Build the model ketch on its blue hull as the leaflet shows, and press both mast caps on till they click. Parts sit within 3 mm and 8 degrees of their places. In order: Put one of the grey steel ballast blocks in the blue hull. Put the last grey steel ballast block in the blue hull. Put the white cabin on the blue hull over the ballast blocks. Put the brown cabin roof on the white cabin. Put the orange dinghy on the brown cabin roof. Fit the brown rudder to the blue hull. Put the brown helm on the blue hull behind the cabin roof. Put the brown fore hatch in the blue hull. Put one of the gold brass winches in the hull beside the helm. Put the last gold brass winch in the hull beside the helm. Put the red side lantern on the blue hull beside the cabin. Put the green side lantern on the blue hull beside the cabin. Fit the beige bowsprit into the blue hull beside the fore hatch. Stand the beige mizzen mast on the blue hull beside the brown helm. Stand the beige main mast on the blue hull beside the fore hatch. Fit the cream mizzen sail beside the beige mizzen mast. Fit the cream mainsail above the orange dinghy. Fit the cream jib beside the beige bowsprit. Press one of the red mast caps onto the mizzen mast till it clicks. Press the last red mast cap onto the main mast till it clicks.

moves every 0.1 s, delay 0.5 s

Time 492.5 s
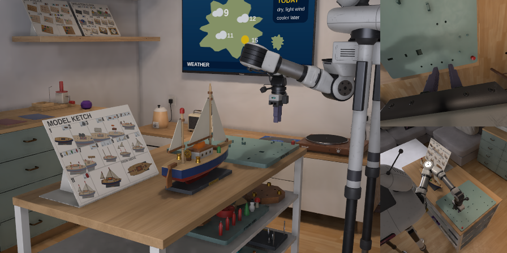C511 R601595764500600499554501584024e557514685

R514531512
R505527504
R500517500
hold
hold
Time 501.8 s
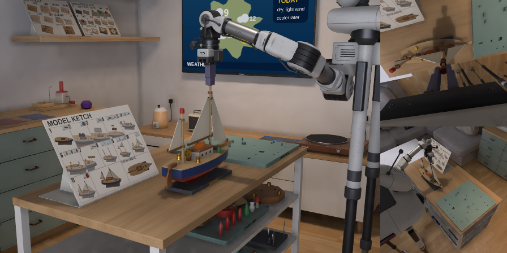C511 R516541666501600501553498585015e591513627

R500490500
R502480502500500500536
R516478509
R531483516
R544490522
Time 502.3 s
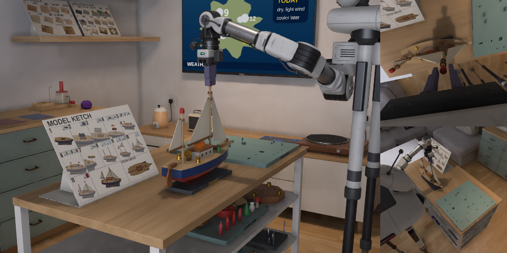C511 R516541666501600501553498585025e591513627

R549494525
R551497526
R550497526
R542498522e514500492
R532499517e506504494
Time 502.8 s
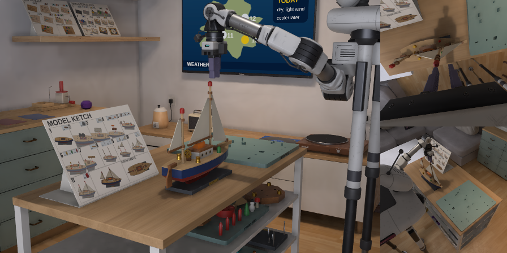C511 R522533670501600501553499585026e593509627

R517500509
hold
R501500501
hold
hold
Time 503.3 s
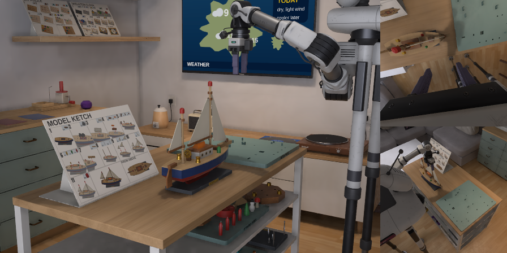C511 R546531682501600501553499585060e604507621

hold
hold
hold
hold
hold
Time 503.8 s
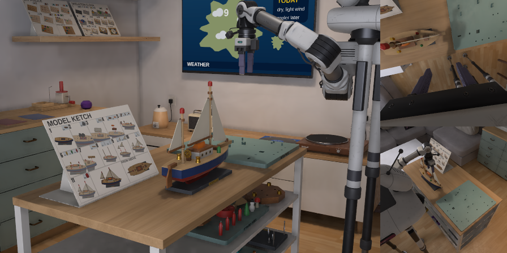C511 R551531684502600501553498585060e604508621

hold
hold
hold
hold
hold
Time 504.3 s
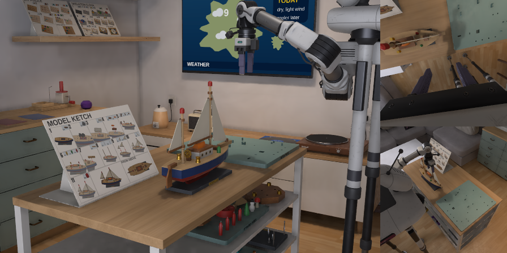C511 R551531684502600501553498585060e604508621

hold
